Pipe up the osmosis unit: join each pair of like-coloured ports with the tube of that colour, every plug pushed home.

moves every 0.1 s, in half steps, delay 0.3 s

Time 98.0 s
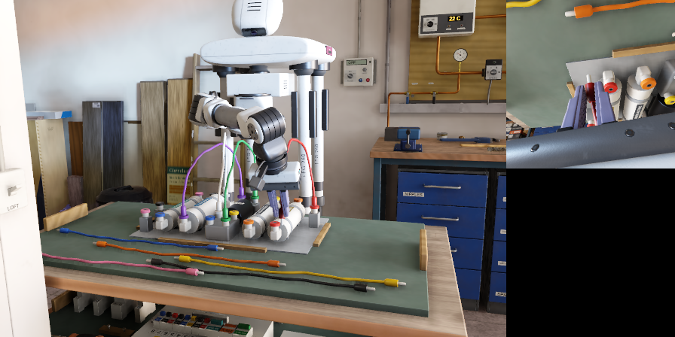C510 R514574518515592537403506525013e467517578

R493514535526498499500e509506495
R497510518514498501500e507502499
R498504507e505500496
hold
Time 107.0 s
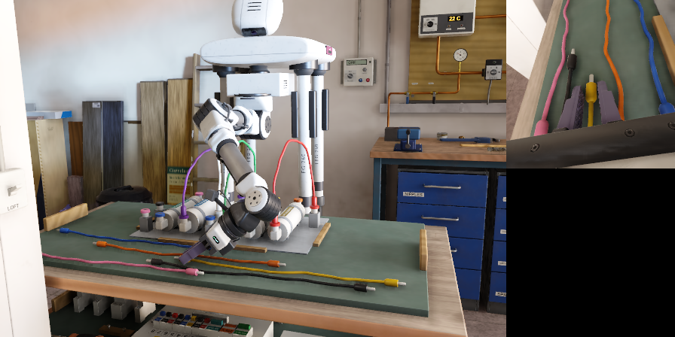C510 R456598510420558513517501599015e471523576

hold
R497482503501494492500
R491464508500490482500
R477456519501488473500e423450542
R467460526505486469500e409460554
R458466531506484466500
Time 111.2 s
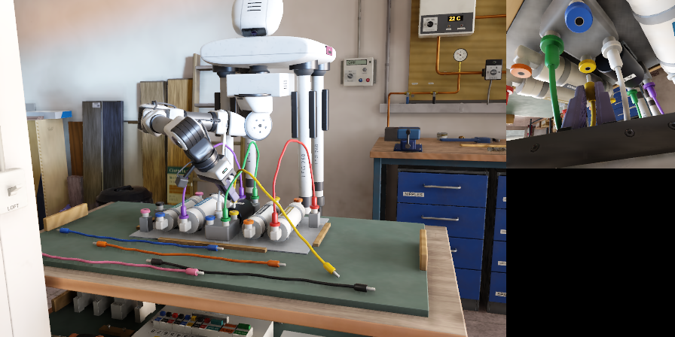C510 R484576557544581539435499576013e420525617

R498514501
R498514501
R500512500
R500514500
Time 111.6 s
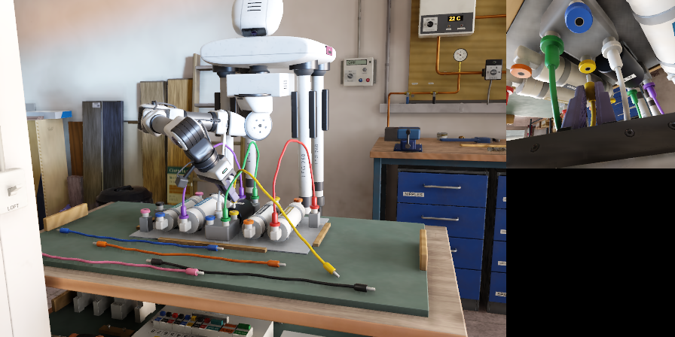C510 R484576557544581539435499576013e420525617

R500514500
R500510500
hold
hold
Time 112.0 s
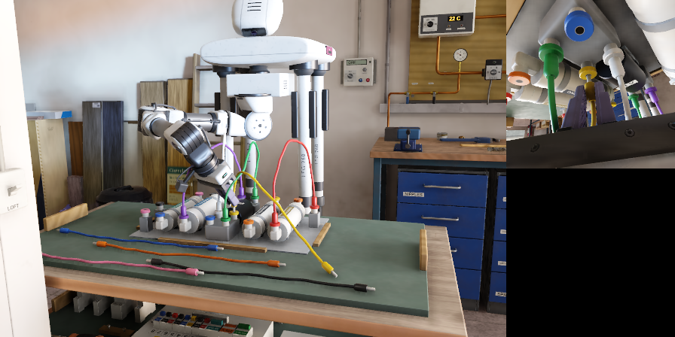C510 R484579558544581538435499576013e420527617

hold
hold
hold
R500514500
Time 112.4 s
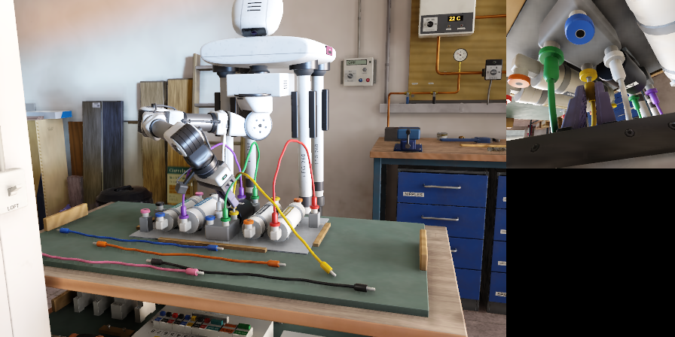C510 R484580558544581539435499576013e420527617

R500522500
R500526500
R501526502
R501524502498500501500
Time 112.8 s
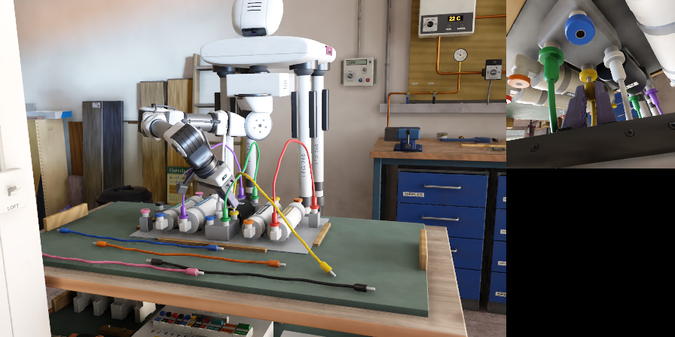C510 R484580558544581539435499576013e420527617

hold
hold
hold
hold
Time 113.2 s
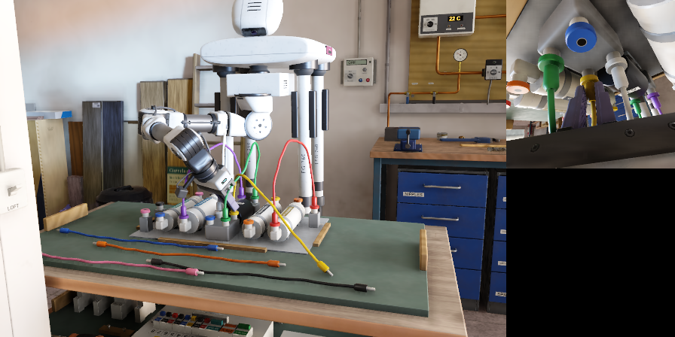C510 R484582558545581539435500576013e420529617

hold
R501508502
R501500502
R501498502
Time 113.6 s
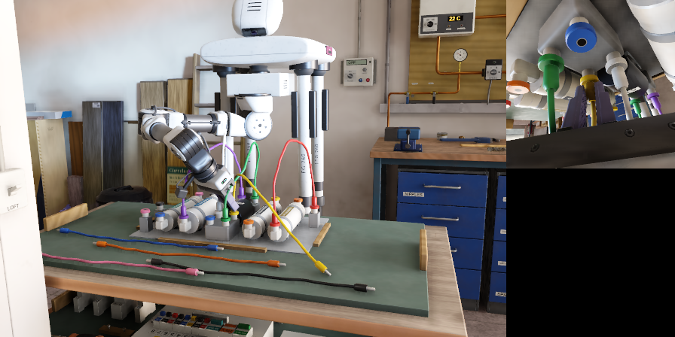C510 R484582558545581538435500576013e420529617

hold
hold
R500496500500498500513
hold
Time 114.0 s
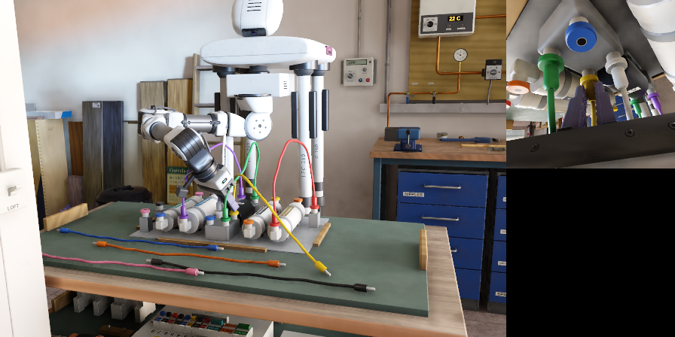C510 R484582558544581538435500576013e420528617

hold
hold
hold
R500502500
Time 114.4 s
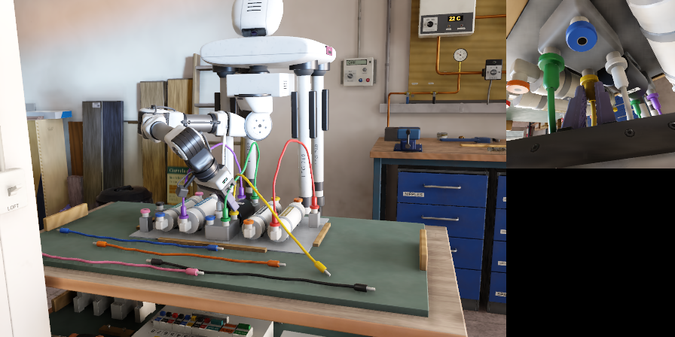C510 R484582558543582538434500575016e420528617

R488494492498496501500
R466482476494490505500
R445476460491482508500
R429480450488476510500
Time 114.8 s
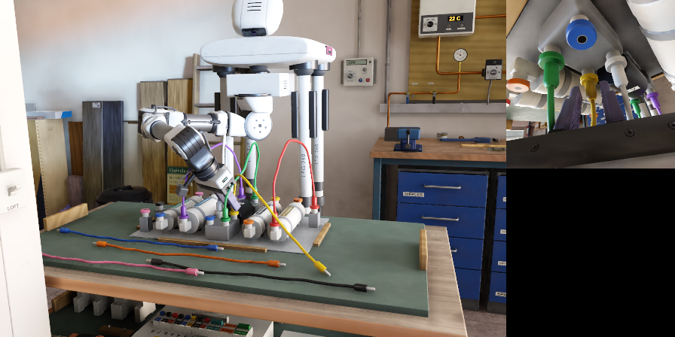C510 R484582558544581538434500575026e420528617

R425482443486474512500
R435482440483472511500
R463478435479472513500
R497472434478474514500
